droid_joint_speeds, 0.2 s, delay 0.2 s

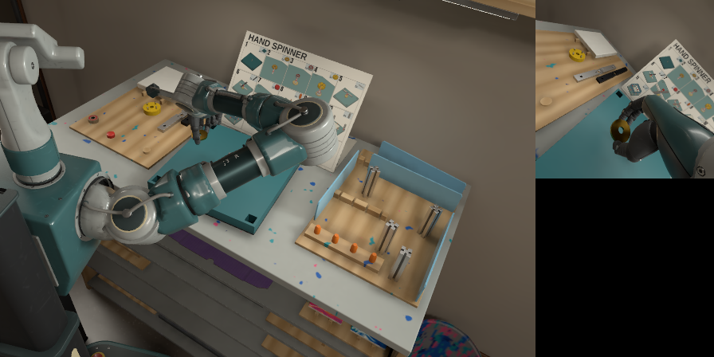R joints 128 54 -123 128 70 -65 79, 490 -140 975, 0 0 -100, 100 -1 0, 34, tips 15 20 124, 24 70 125, 6 68 125, -10 42 56, -22 41 51. Torso joints 612. Base. Camera -406 -443 1708, 72 9 -68, 20 -98 9

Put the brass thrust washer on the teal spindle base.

[-0.11, 0.40, -0.04, -0.02, -0.12, 0.10, -0.42, 0.80, 0.000, 0.000, 0.000, 0.000, 0.000, 0.000, 0.000, 0.000, 0.000, 0.000, 0.000, 0.000, 0.000, 0.000, 0.000, 0.001, 0.000, 0.000, 0.00]
